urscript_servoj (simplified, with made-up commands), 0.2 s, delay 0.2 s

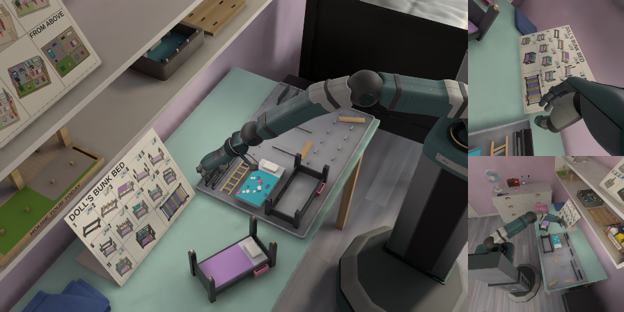R joints 56 72 56 9 -22, 485 -636 155, -12 -23 -97, 78 -63 5, 19, tips 15 30 124, 24 64 125, 6 64 125. Torso joints 757. Base. Camera 1321 108 1508, -52 -41 -75, -61 79 -1
servoj([0.9838, 1.2650, 0.9847, 0.1519, -0.3828])
rq_move(204)
set_thumb([0.015, 0.030, 0.124])
set_index([0.024, 0.064, 0.125])
set_middle([0.006, 0.064, 0.125])
set_torso([0.757])
set_base([0.000, 0.000, 0.0000])

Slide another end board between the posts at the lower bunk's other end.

servoj([1.1199, 1.2826, 0.9729, 0.1538, -0.3915])
set_base([0.000, 0.000, -0.0004])
